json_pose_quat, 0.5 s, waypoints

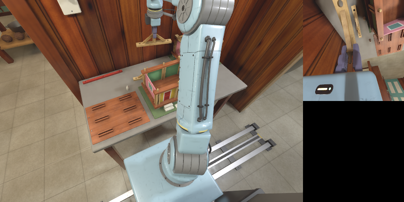R 593 -133 259, 1 0 -100, -98 22 -1, 13. Base. Camera 6 154 611, 53 -24 -81, -42 -91 0
{"arm": {"position": [0.593, -0.133, 0.259], "rotation": [0.005, -0.625, 0.780, -0.003], "gripper": 0.013}, "base": [0.000, 0.000, 0.000]}

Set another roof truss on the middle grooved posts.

{"arm": {"position": [0.513, -0.140, 0.279], "rotation": [0.003, -0.331, 0.944, -0.001], "gripper": 0.000}, "base": [0.000, 0.001, 0.000]}
